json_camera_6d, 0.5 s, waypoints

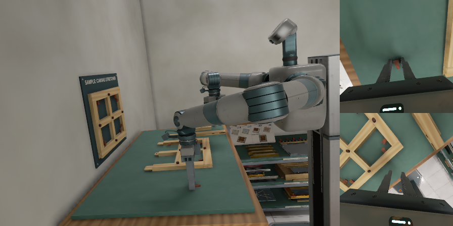R 269 64 1415, 11 98 17, 83 -19 53, 33. L 87 276 964, 12 98 17, 14 -19 97, 33. Base. Camera 1314, -12 -98 -17
{"right": {"position": [0.269, 0.064, 1.415], "rotation": [-0.552, -0.084, 0.829, 0.826, -0.188, 0.531], "gripper": 0.033}, "left": {"position": [0.087, 0.276, 0.964], "rotation": [-0.983, 0.090, 0.162, 0.143, -0.190, 0.971], "gripper": 0.033}, "base": [0.000, 0.000, 0.000]}

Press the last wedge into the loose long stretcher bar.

{"right": {"position": [0.268, 0.064, 1.415], "rotation": [-0.552, -0.083, 0.829, 0.826, -0.187, 0.531], "gripper": 0.033}, "left": {"position": [0.086, 0.270, 0.963], "rotation": [-0.983, 0.091, 0.162, 0.142, -0.190, 0.971], "gripper": 0.000}, "base": [0.000, 0.000, 0.000]}
